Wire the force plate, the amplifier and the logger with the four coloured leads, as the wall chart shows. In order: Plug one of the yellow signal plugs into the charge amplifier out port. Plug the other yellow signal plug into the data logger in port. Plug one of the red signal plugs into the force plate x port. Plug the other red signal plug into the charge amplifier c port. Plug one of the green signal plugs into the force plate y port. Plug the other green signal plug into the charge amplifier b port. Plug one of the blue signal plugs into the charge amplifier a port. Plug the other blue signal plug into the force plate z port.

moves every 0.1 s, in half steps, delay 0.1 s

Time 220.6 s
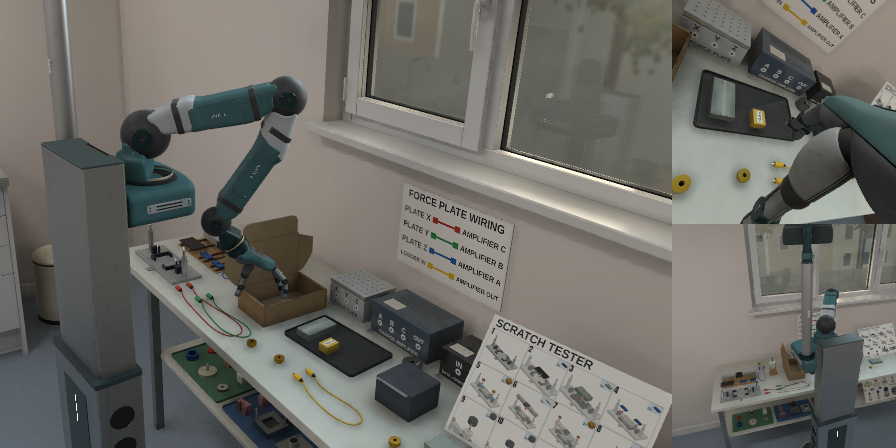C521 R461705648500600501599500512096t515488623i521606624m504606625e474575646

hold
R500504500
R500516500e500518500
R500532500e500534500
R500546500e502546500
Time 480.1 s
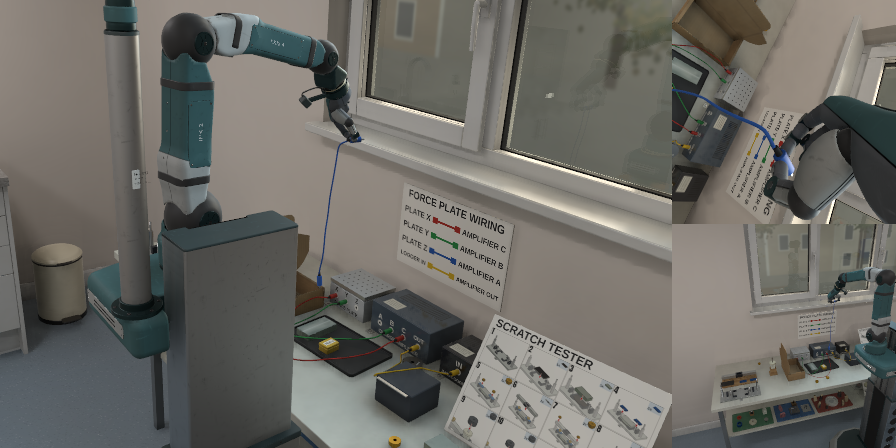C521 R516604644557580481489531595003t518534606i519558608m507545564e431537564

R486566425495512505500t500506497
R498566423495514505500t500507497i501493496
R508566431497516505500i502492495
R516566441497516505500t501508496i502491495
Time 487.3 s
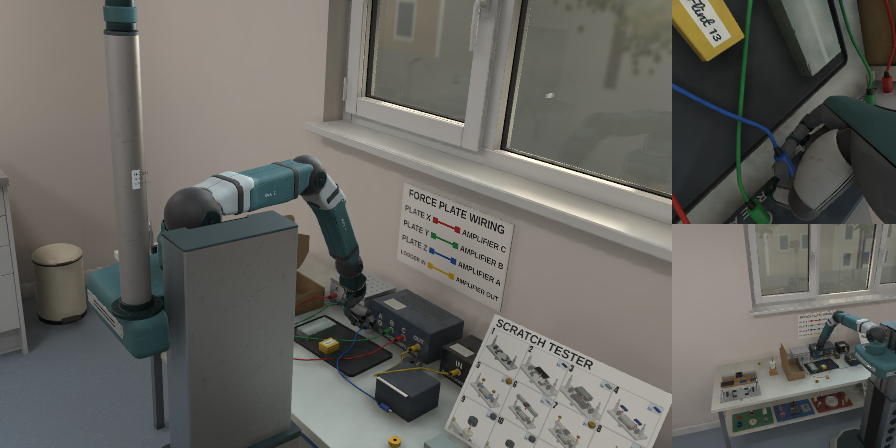C521 R539746680567573487453555569003t517534606i518558608m507545563e488616632

R500454498
R500440492
R498430482502502500500
R499422467502504500500m500500501
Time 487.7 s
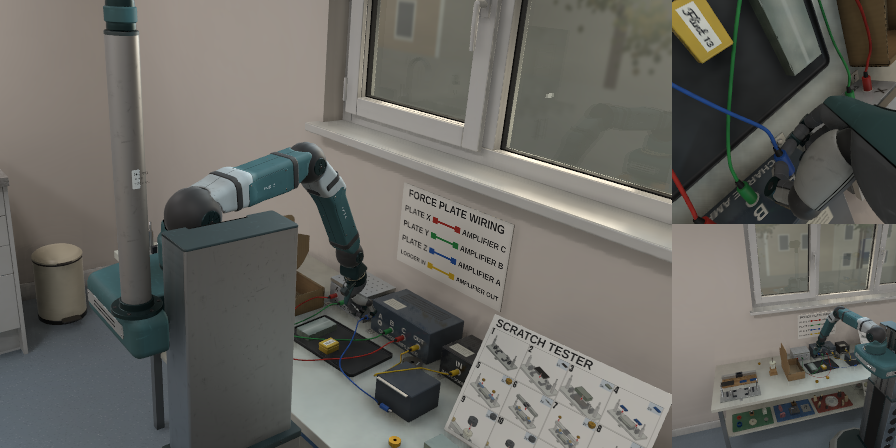C521 R538735679567573487454555569003t517534606i518558608m507545563e487604630

R497422449502506498500t500505498i501494497
R496426435503508497500t500506498
R496430425503510497500t501507497i502493496m500500499
R496434423503510497500t501508497i502492496
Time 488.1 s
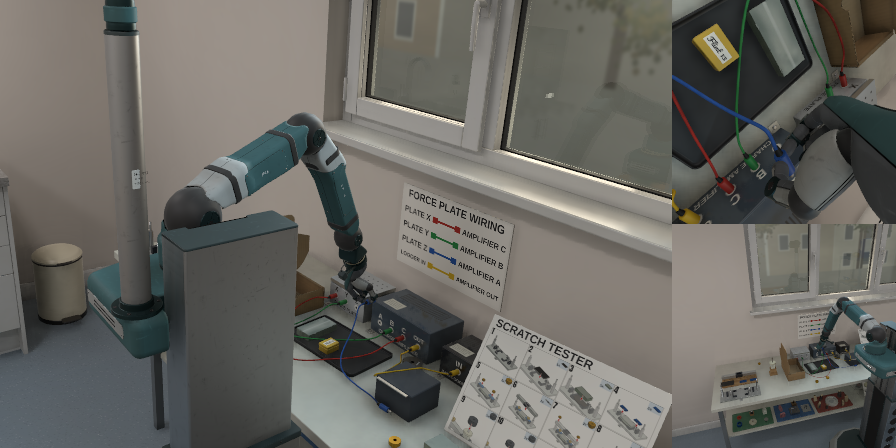C521 R537718668568572486458554573002t517534606i518558608m507545564e486585623

R498434423503510497500t501508496i502491495
R498434423502512498500i501491495
R497434421502512498500
R497434421502512498500
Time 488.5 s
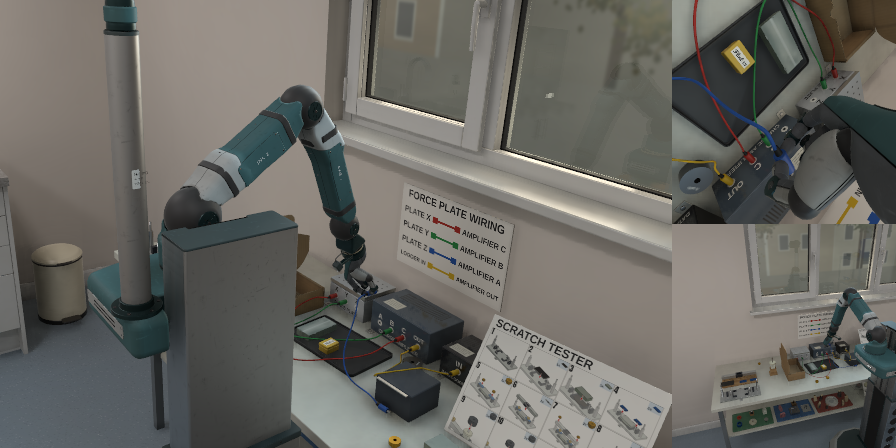C521 R536703652568571482466553577002t518535606i519558608m507545563e483569612

R495434421500512500500
R495434421500512500500
R493434422498514500500
R492436422498514502500
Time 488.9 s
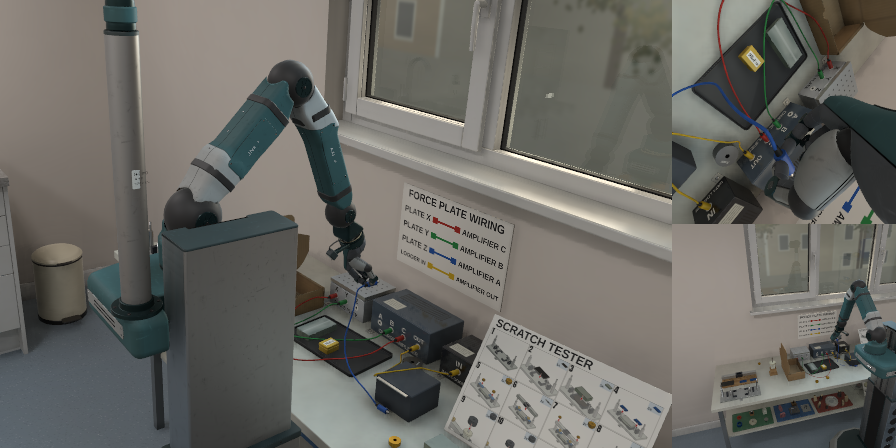C521 R534689635567570477473553581002t517534606i519558608m507545563e476555599

R492434422497514503500
R492436424495514505500
R490440426495514507500
R489444431495512507500
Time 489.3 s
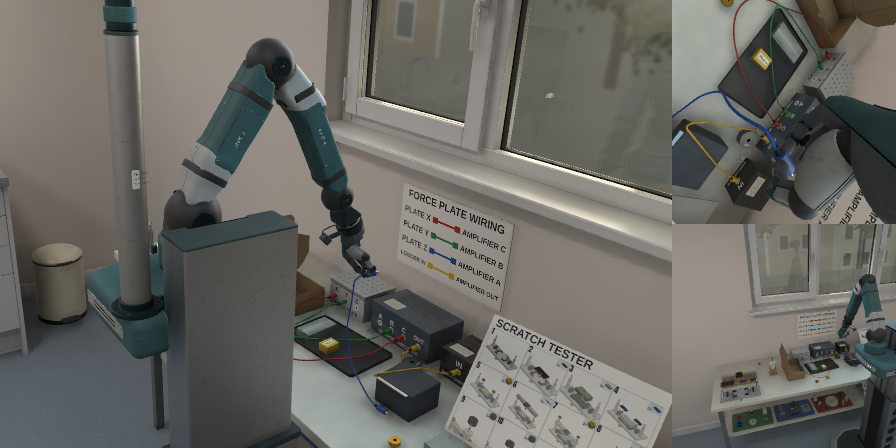C521 R531675619563571469480553582002t518534606i519558608m507545563e465545586

R491448437495512507500
R486454444495510507500
R479460449494508509500
R474468456492508512500
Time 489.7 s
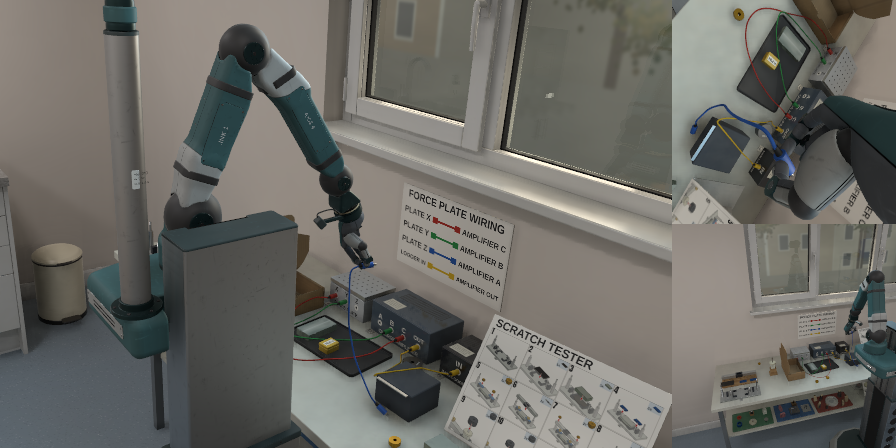C521 R527664606557573462484555582002t518534606i519558608m507545563e454540577

R472474463493506514500
R473478469493504514500
R472482475494502511500
R475484479494502511500
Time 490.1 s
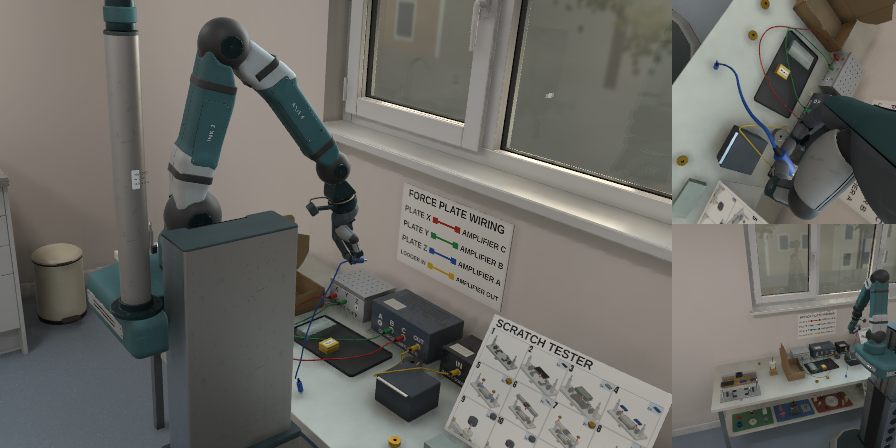C521 R520658599548576457481557580002t518535606i519558608m507545563e446538572

R480488482496502509500t501505498i501494497
R487492488497502507500t500504498
R495496495t500503499i500496498
hold
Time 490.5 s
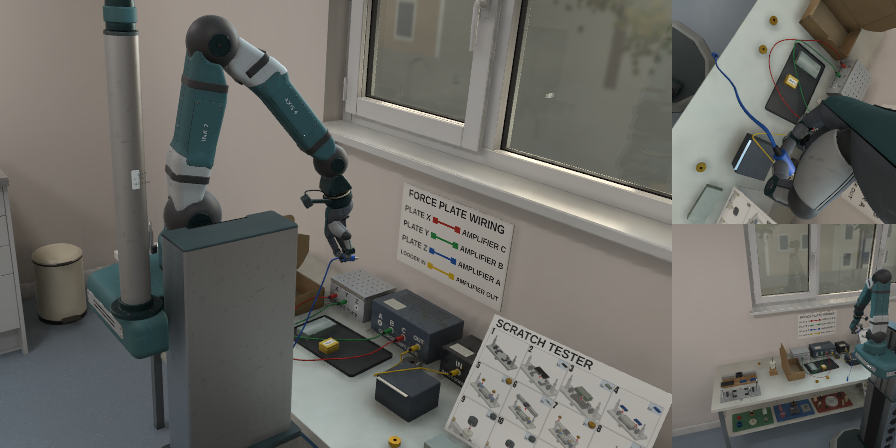C521 R515656596543577454479558579002t518534606i519558608m507545563e443537571

Rm500500501
hold
hold
hold
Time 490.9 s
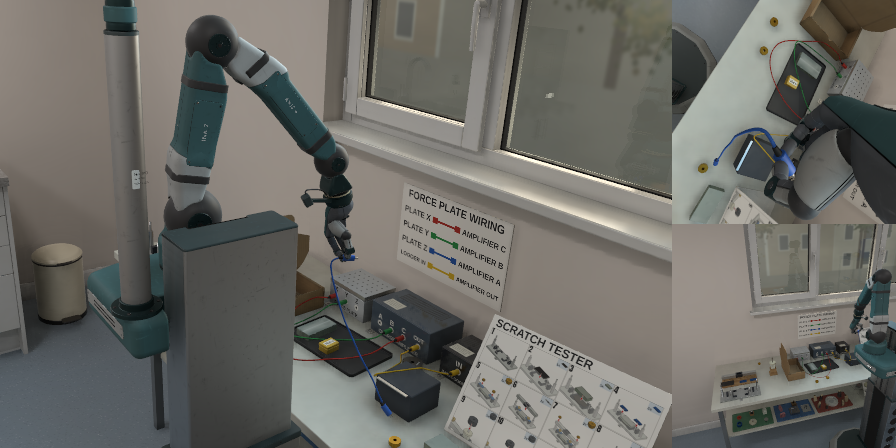C521 R515656596543577454479558579002t518534606i518558608m507545563e444537571

hold
hold
hold
hold
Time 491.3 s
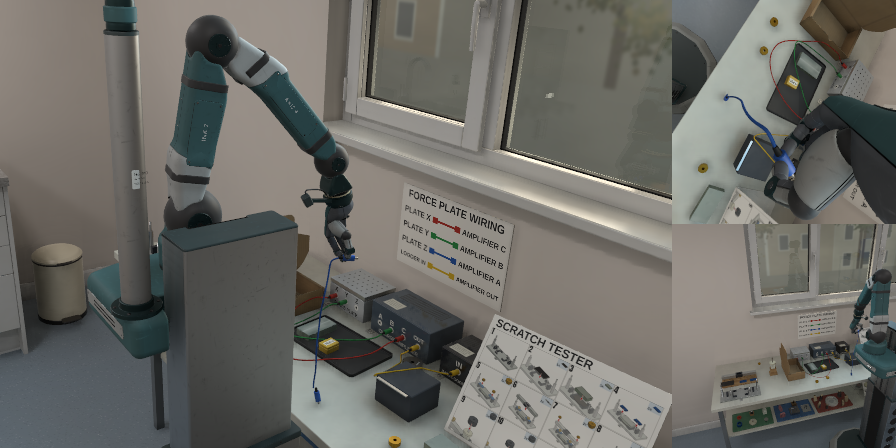C521 R515656596543578454479558579002t518534606i518558608m507545563e444537571

hold
hold
hold
hold
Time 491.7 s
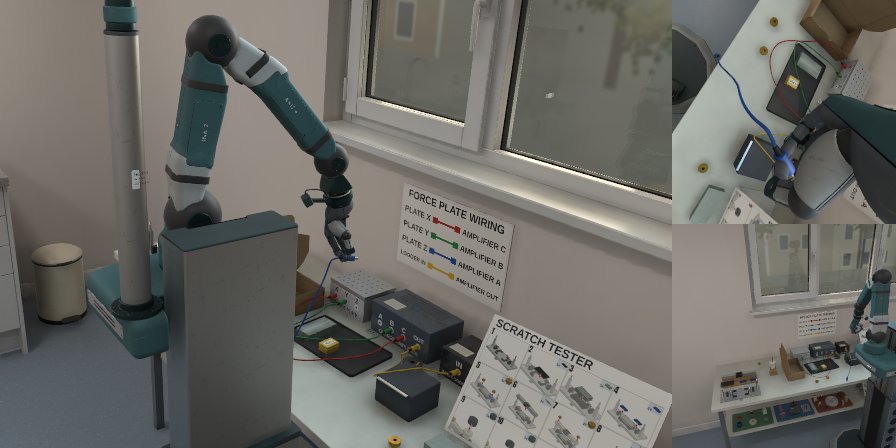C521 R515656596543578454479558579003t518534606i518558608m507545563e444537571

hold
hold
hold
hold
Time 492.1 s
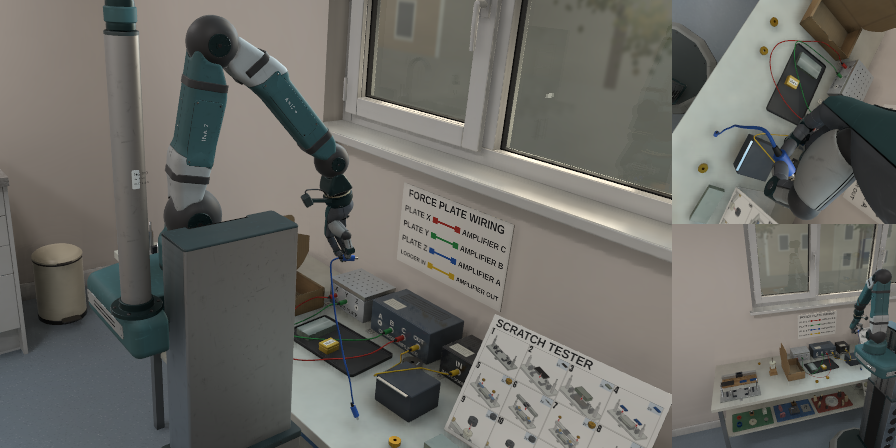C521 R515656596543577454479558579003t518534606i518558608m507545563e444537571

hold
hold
hold
hold
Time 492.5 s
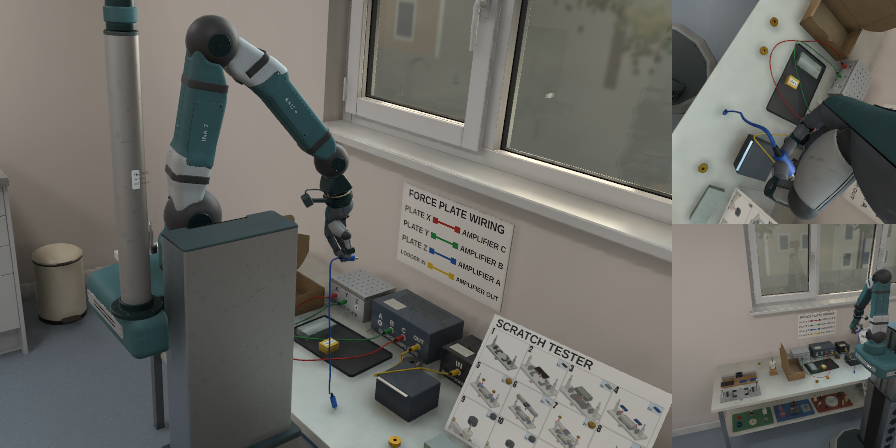C521 R515656596543577454479558579003t518534606i518558608m507545563e444537571

hold
hold
hold
hold
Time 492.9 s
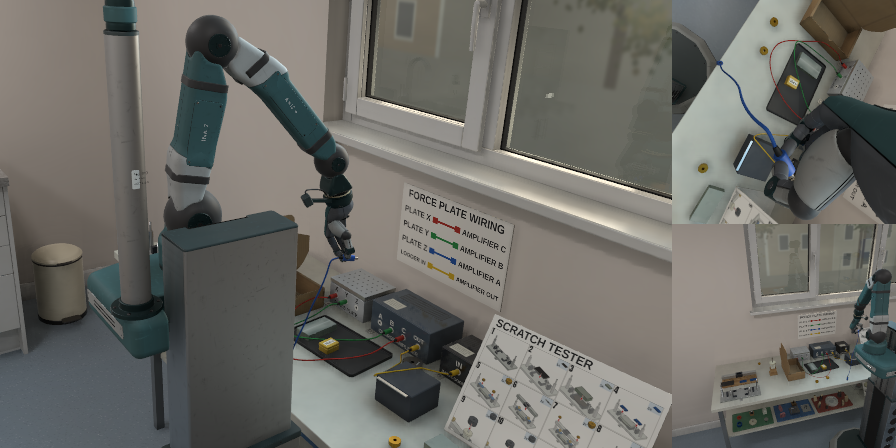C521 R515656596543578454479558579003t518534606i518558608m507545563e444537571

hold
hold
hold
hold
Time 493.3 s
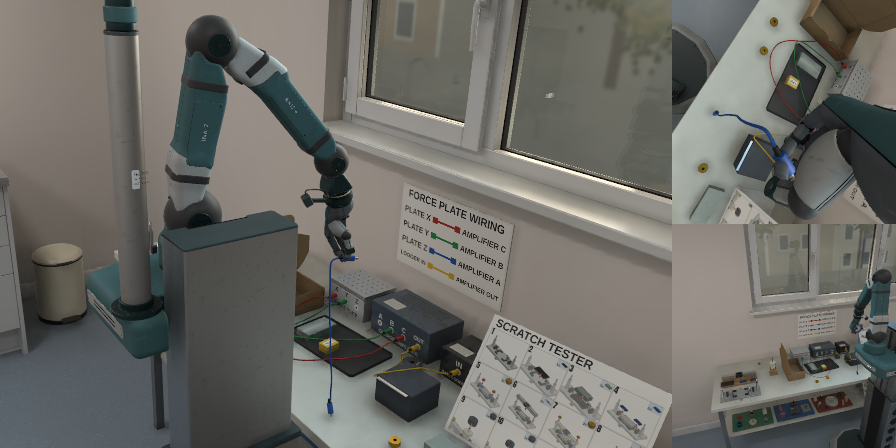C521 R515656596543577454479558579003t518534606i518558608m507545563e444537571

hold
hold
hold
hold
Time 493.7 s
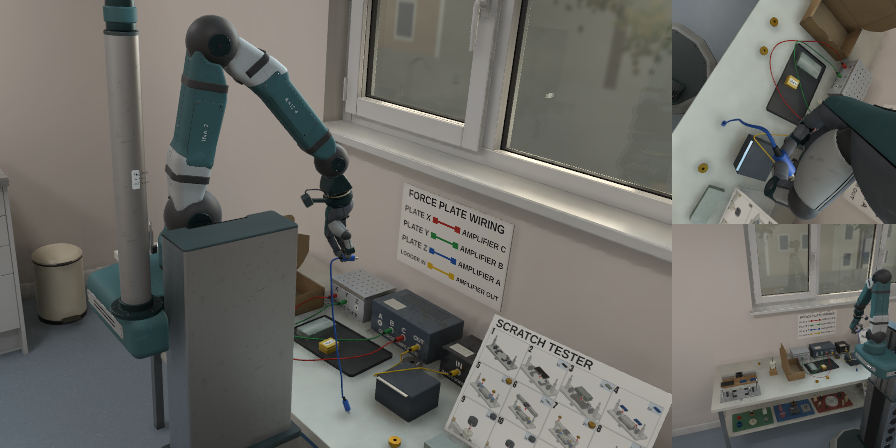C521 R515656596543577454479558579003t518534606i518558608m507545563e444537571

hold
hold
hold
hold
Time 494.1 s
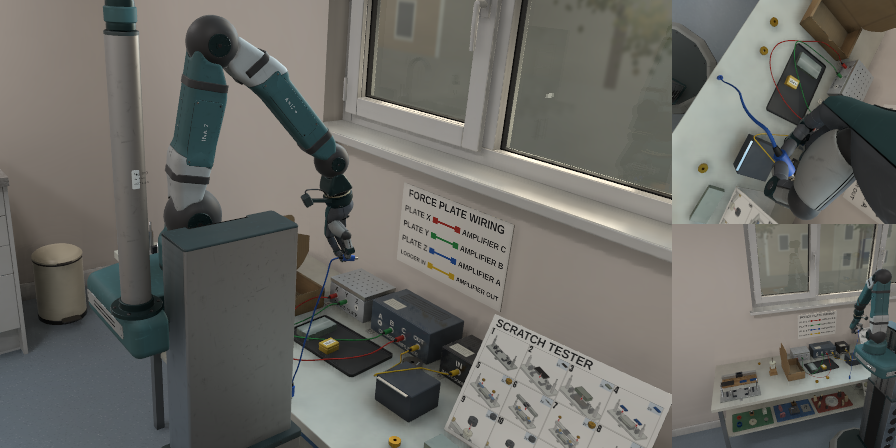C521 R515656596543577454479558579003t518534606i518558608m507545563e444537571

hold
hold
hold
hold
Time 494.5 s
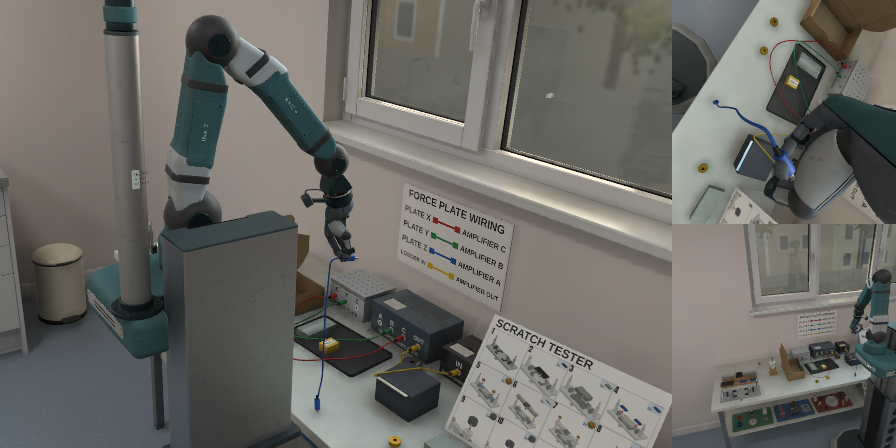C521 R515656596543577454479558579003t518534606i518558608m507545563e444537571

hold
hold
hold
hold
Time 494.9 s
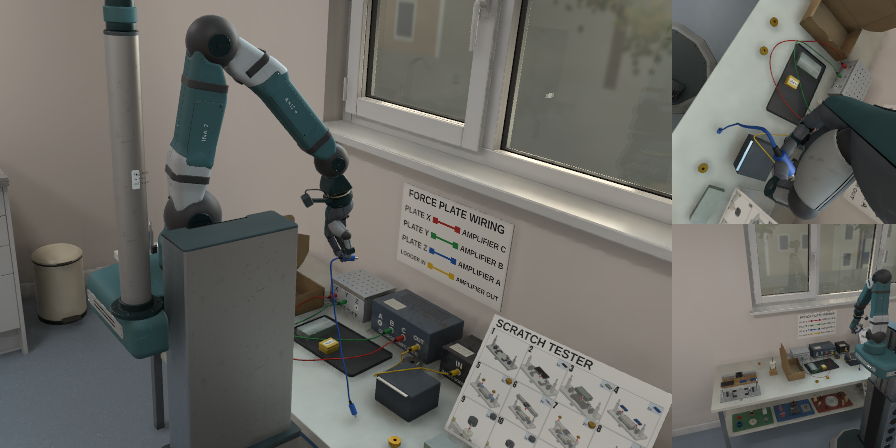C521 R515656596543577454479558579003t518534606i518558608m507545563e444537571

hold
hold
hold
hold
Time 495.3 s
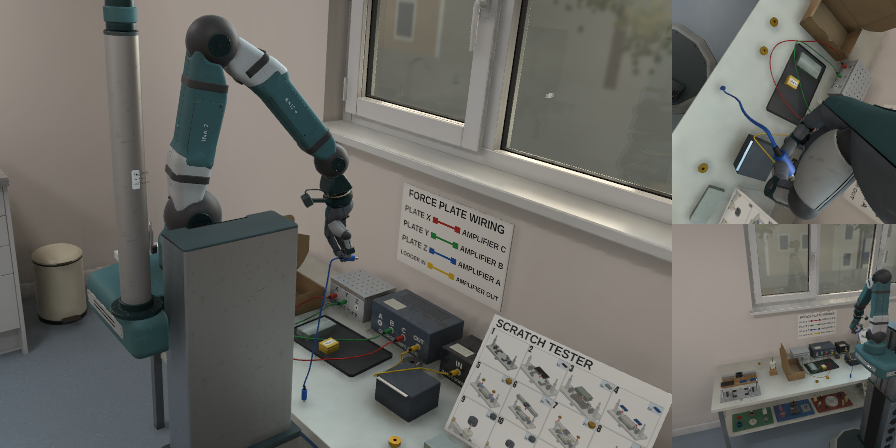C521 R515656596543577454479558579003t518534606i518558608m507545563e444537571

hold
hold
Rt499504498
hold
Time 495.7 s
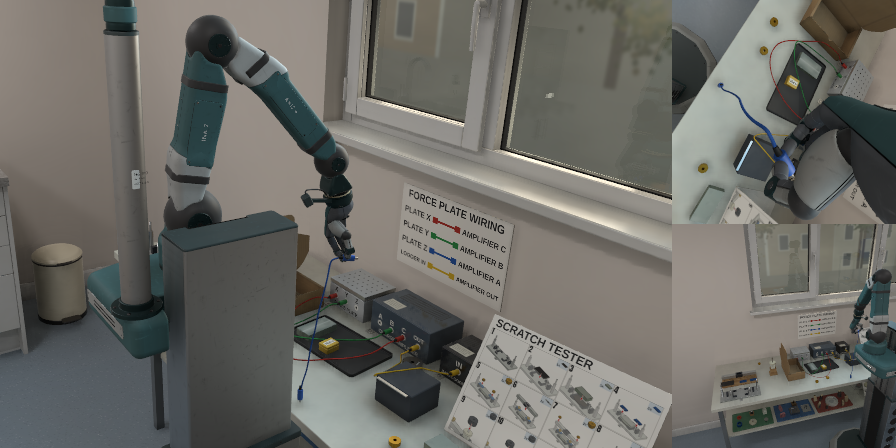C521 R515656596543578454479558579003t518534606i518558608m507545563e444537571

hold
hold
hold
hold
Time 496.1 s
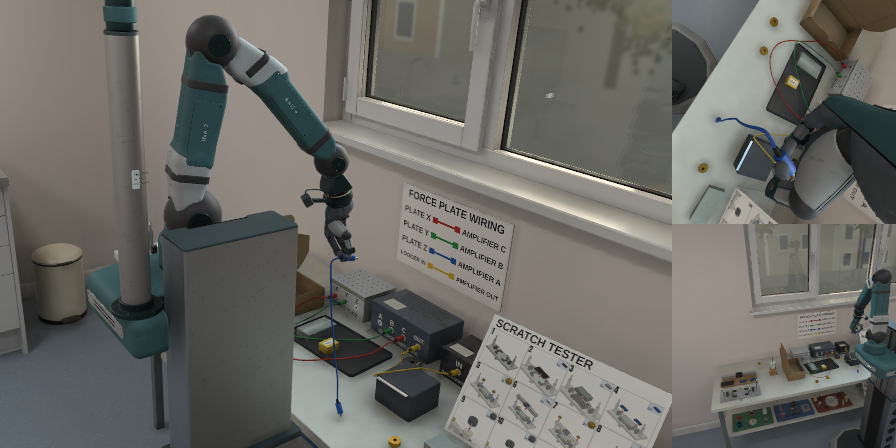C521 R515656596543577454479558579002t517534606i518558608m507545563e444537571

hold
hold
hold
hold
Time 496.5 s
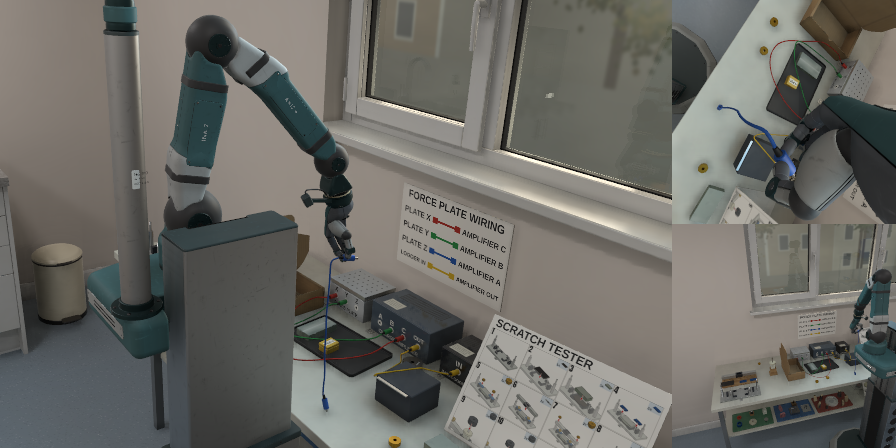C521 R515656596543577454479558579002t517534606i518558608m507545563e444537571

hold
hold
hold
R498502511500496498500
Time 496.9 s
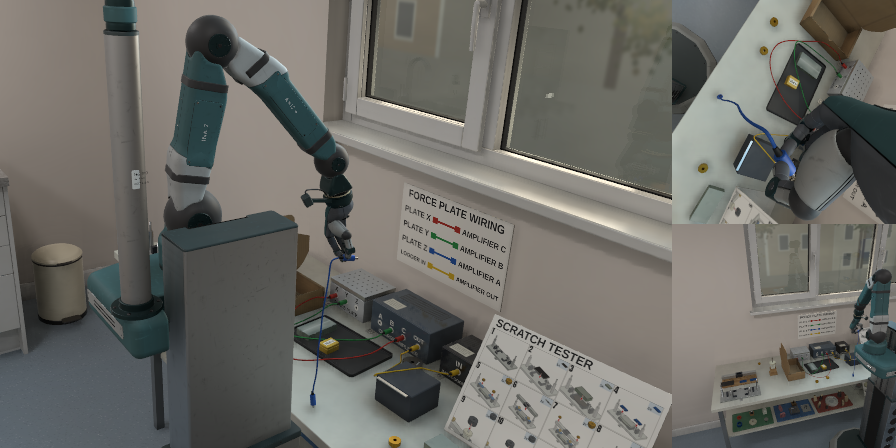C521 R515656596543577454479558579002t517534606i518558608m507545563e444537571

R495506526502492498500
R494510538501488496500
R492512549503486495500
R492512557503484495500
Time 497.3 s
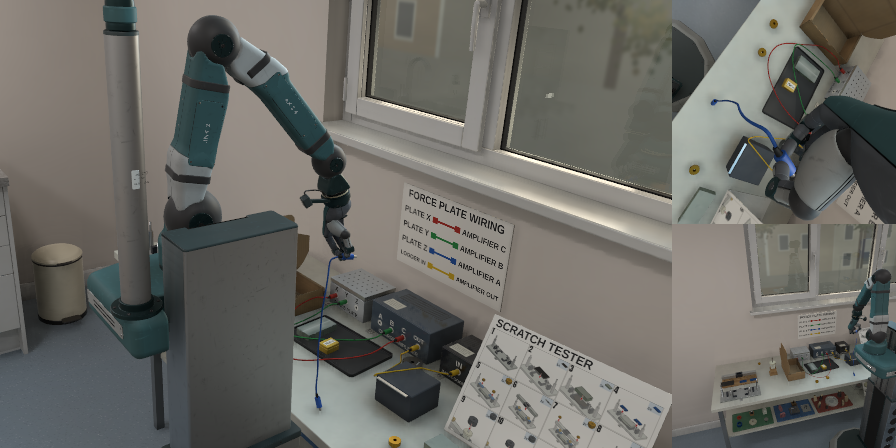C521 R515658602548577458475558577002t517534606i518558608m507545563e445538573

R490514559503482495500i501495497
R491514561505482495500t500505498i501494497
R491514561505484495500i501493496m500500499
R489516562505484495500t501507497
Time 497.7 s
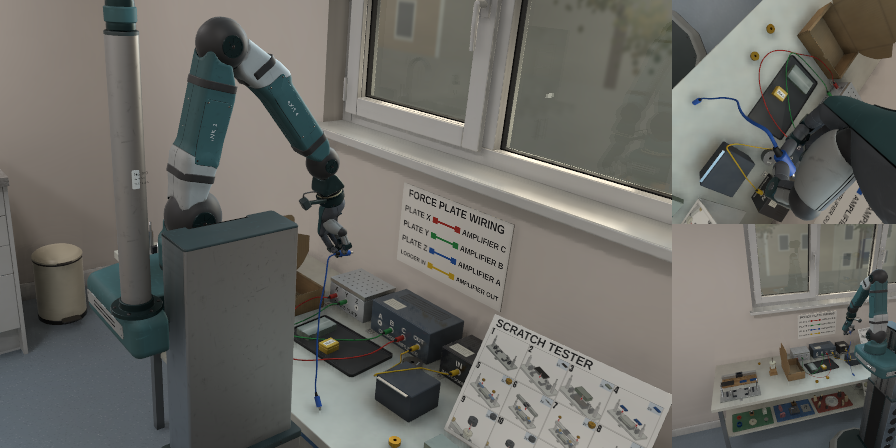C521 R514661614556576466467557575002t517534606i518558608m507545563e449539577

R489518562505484495500i502492496
R488520560505486495500t501508496i502491495
R488520560505486495500
R488520560507486494500
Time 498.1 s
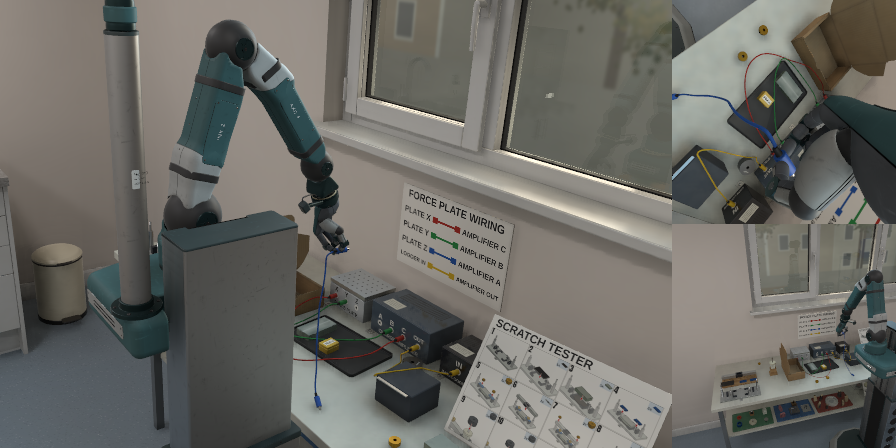C521 R512665627562575475461556573002t517534606i519558608m507545563e452541584

R488522558507486494500
R488526558505488495500
R488526558505488497500
R488526558505488495500
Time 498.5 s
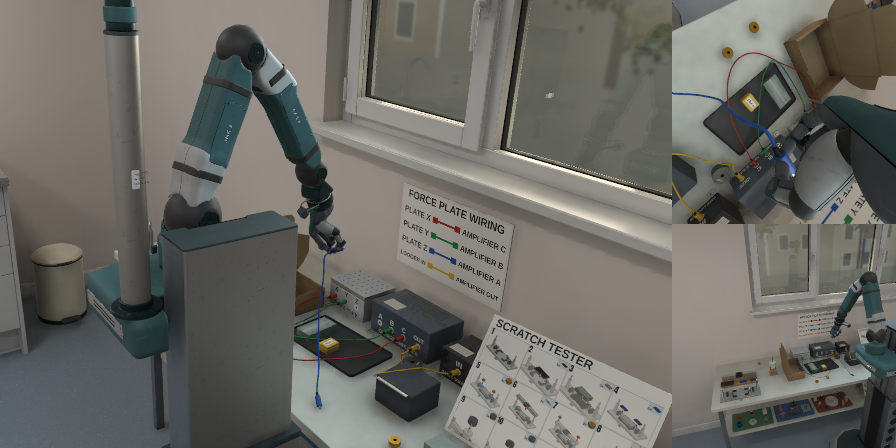C521 R511670640567573485456555571002t517534606i519558608m507545563e456544592

R489528555507488494500
R489530553507490494500
R489532553507490496500
R489536555507490496500
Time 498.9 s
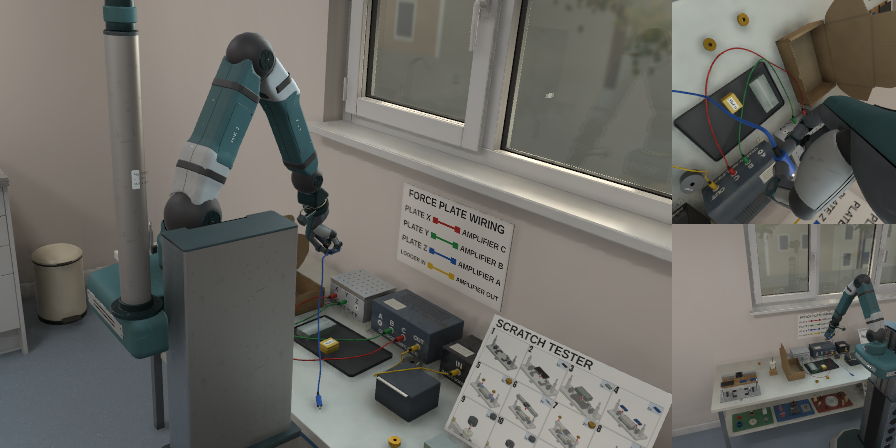C521 R509676652570571493453554570002t517534606i519558608m507545563e460548601

R489540555507490496500
R488542560507490496500
R487546562507490496500
R487548562505490497500
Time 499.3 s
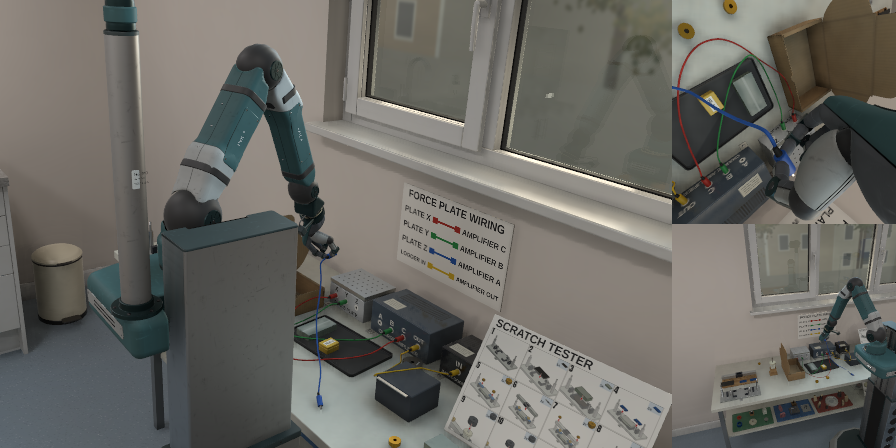C521 R507686665573569502449552569002t517534606i519558608m507545563e463556612

R489550562504490499500
R488552560502492500500
R492552557500492500500
R506556546498496500500
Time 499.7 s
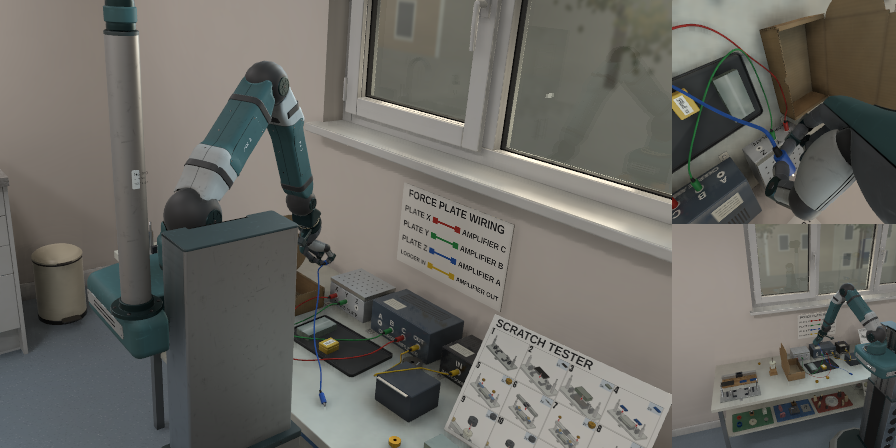C521 R506697678573568507446551566002t517534606i519558608m507545563e465567624

R522560534495502503500
R538558514493506506500
R551554499491508506500
R556552492489510506500
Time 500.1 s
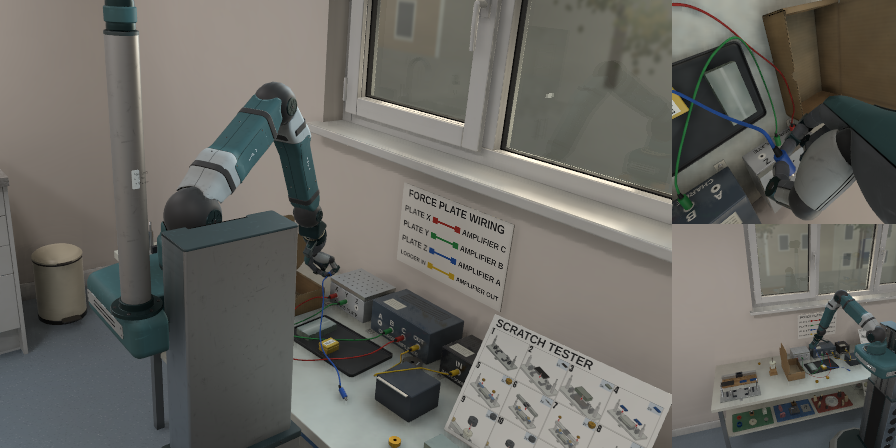C521 R512710683571570502446553565002t517534606i519558608m507545563e472580630

R556552492489510506500
R558552492491510506500
R557552490491510506500
R555554490491510506500
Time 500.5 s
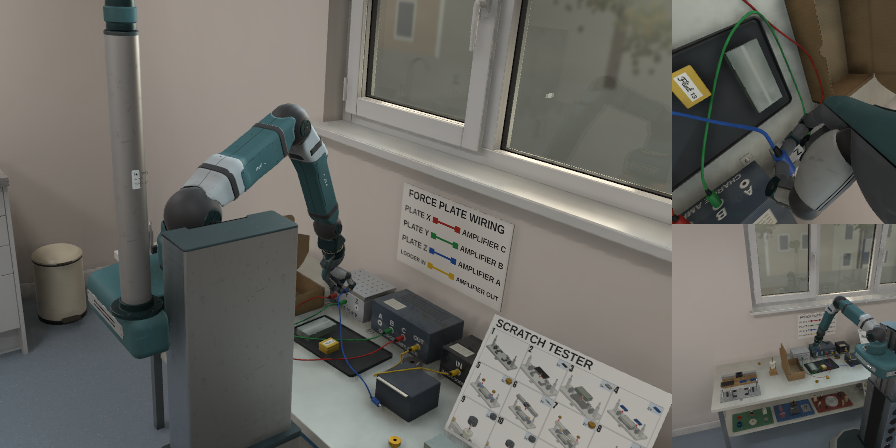C521 R525722681567573491448556565002t517534606i519558608m507545563e481593631

R552558493491508506500
R542564497493506506500
R535564499495504503500
R523560501498504502500
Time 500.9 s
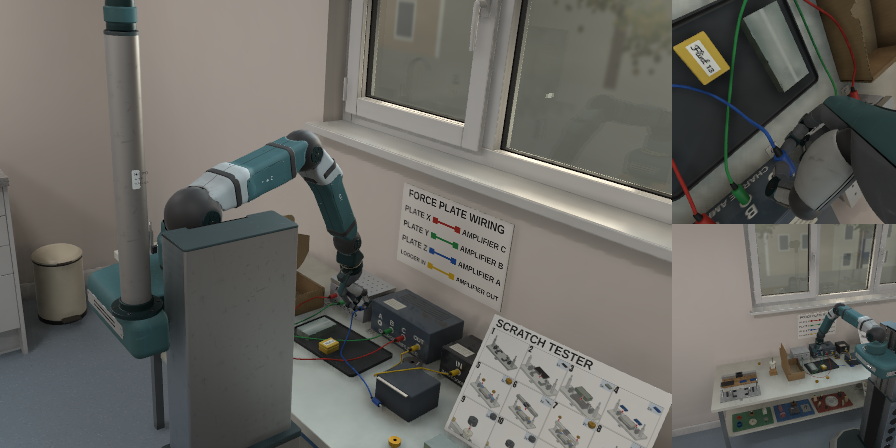C521 R535736680563576482449557564002t517534606i519558608m507545563e487609632

R513554501500502500500
R507542503
R505530503
R502516502t502506498i501494497
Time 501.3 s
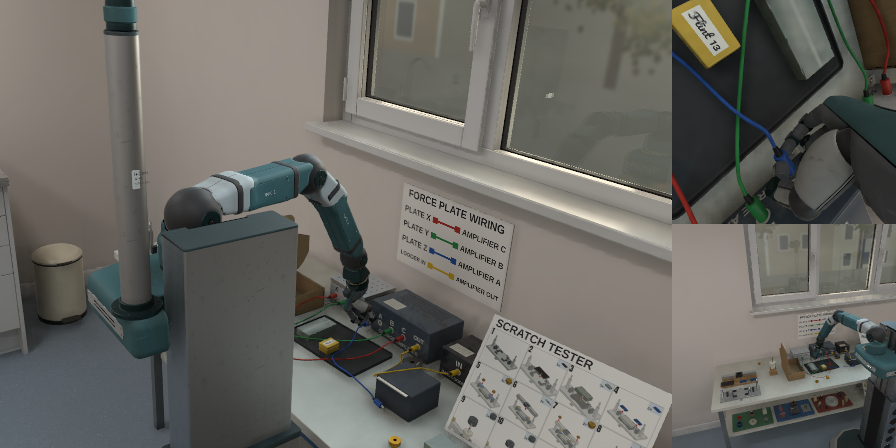C521 R538746680562576481449558564002t517534606i519558608m507545563e488620632

Rt501503499i500496498
hold
Rm500500501
hold
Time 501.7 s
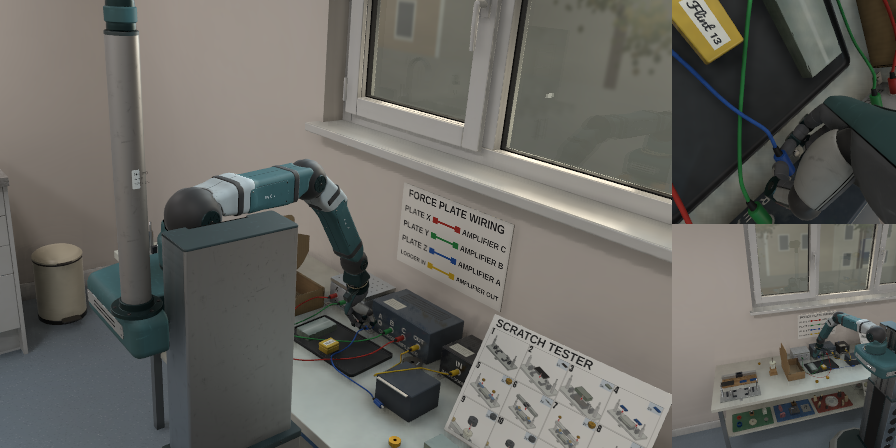C521 R538748680563576481449558564003t517534606i518558608m507545563e488620632

hold
R503498505502498498500
R508498510503498495500
R511500512503498495500
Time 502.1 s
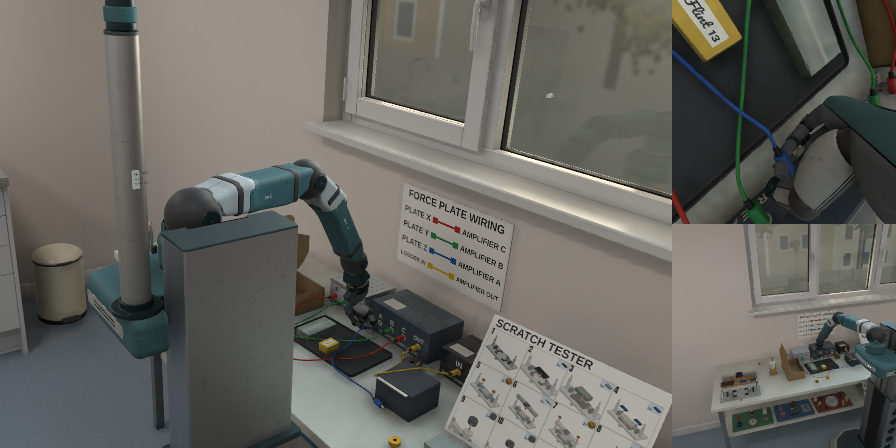C521 R539747681564575483450557565003t517534606i518558608m507545563e488621632

R512500510
R509500506502500498500
R505500505
R505500505
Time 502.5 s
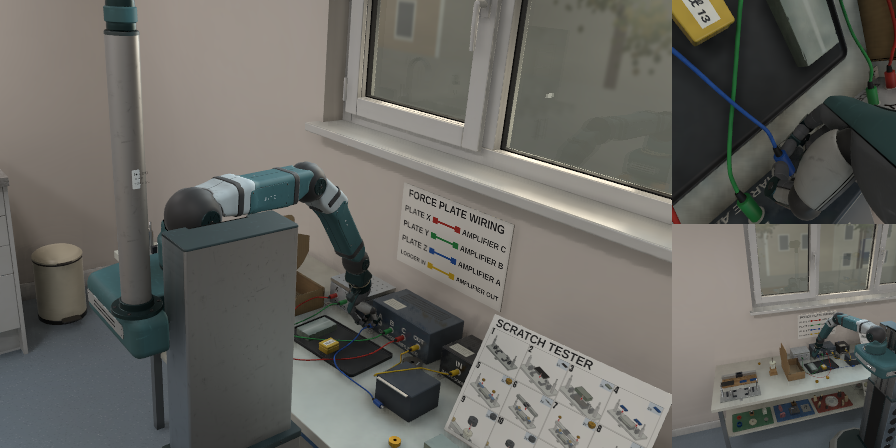C521 R541748683565574484450557565003t517534606i518558608m507545563e488622632

R505500505
R505500503
R505500503
R505498503
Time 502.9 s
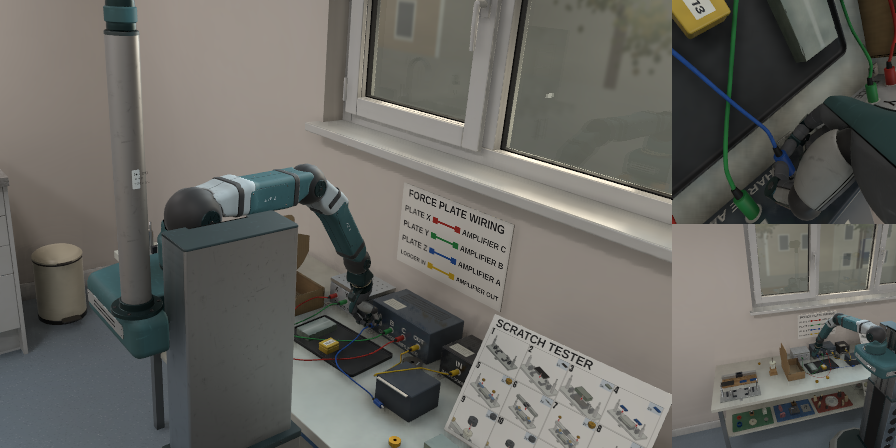C521 R543748684565574484450557565003t518534606i518558608m507545563e488624632

R505498505
Rt500505498i501495497
Ri501494497
Rt499507497m500500499
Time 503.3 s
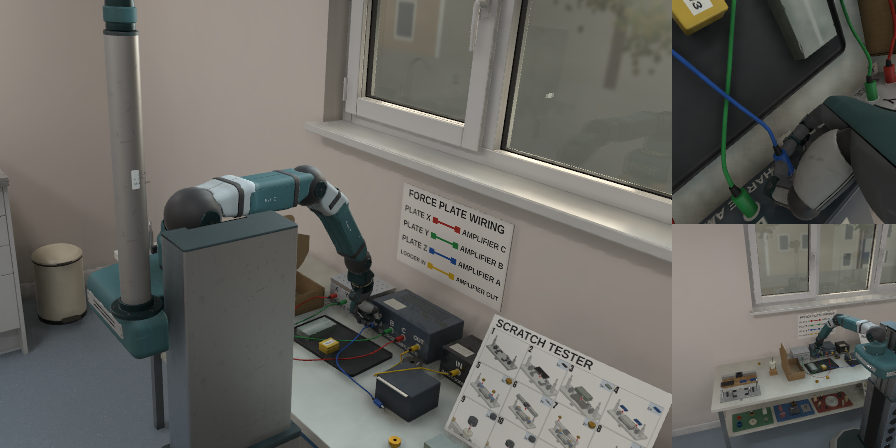C521 R543747684565574484450557565003t518534606i518558608m507545563e488624632

Ri502493496
Rt500510495i502491495
R507500503t500514493i502487492
R509500502i502487492
R509498504500502500500t500515492
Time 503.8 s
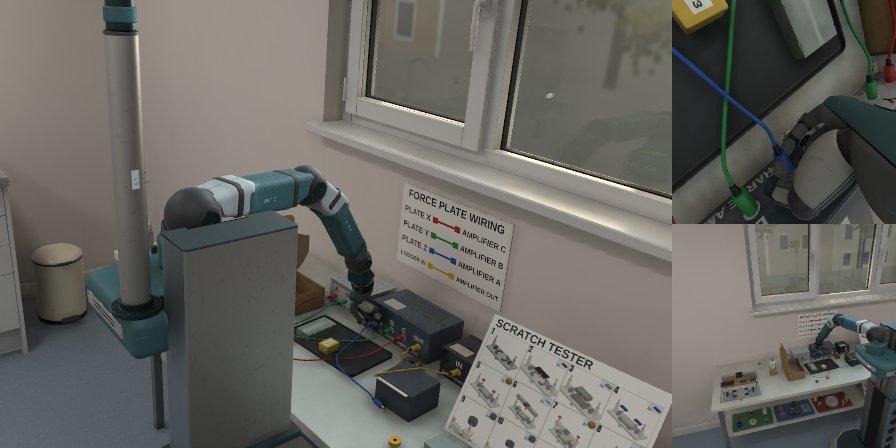C521 R544747684565574484450557565002t518534606i523556607m507545563e489624632

R509500506i498489493
R512498508i501487492
R512496508
R512494510
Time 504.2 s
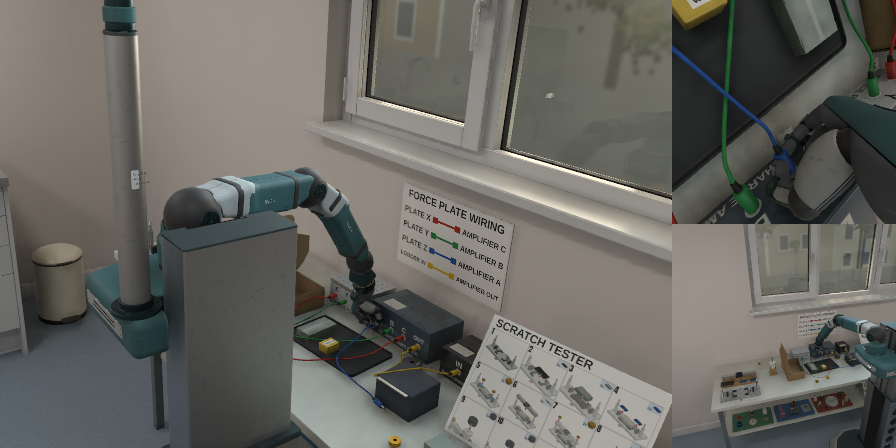C521 R544748684565574483450558565002t518535605i518558608m507545563e489626632

R512494510
R512494508
R510496508
hold
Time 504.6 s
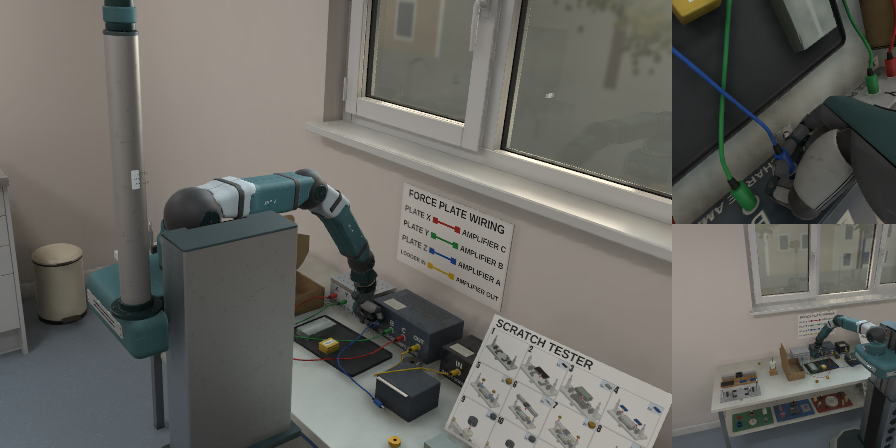C521 R545748685565574483450558565001t518535605i518558608m507545563e489626631

hold
R508496509
hold
R508496507
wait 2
R503496505
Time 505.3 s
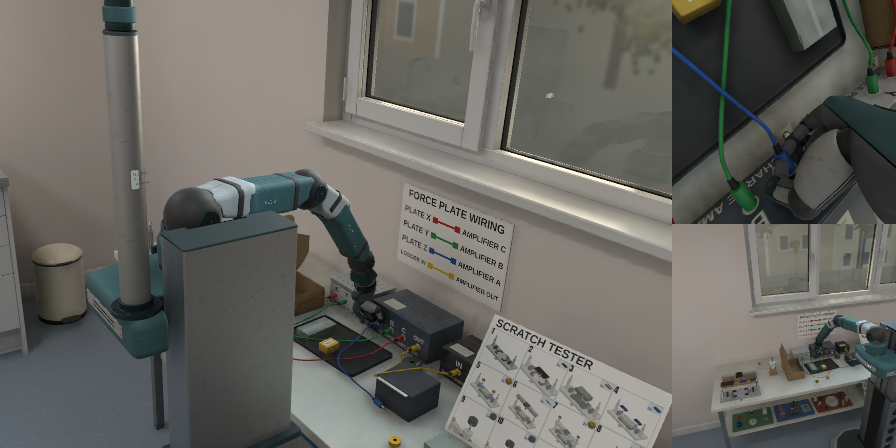C521 R545748685565574483450558565002t518535605i518558608m507545563e489626631

R500498502
R498498502
R496498501
R496498499
